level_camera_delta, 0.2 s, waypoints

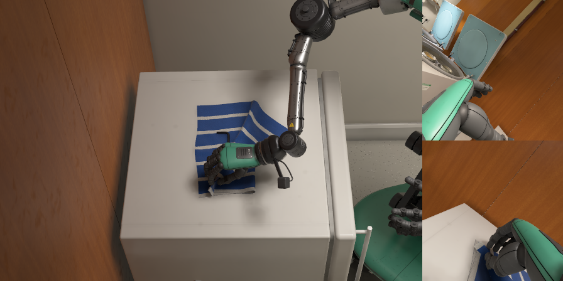R -74 1487 973, -49 87 -2, -87 -49 -2, 8, tips 16 38 123, 21 61 125, 4 62 125, -12 61 122, -28 62 109. L 329 1286 784, -89 -2 45, 43 27 86, 96, tips 15 12 123, 21 -106 124, 4 -106 125, -13 -107 122, -28 -104 102. Camera 1518, -5 80 59, 100 6 0

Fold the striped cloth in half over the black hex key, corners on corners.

R500494500500500500521t499486502i500508500m500507500r500508500l500507500 L500500500
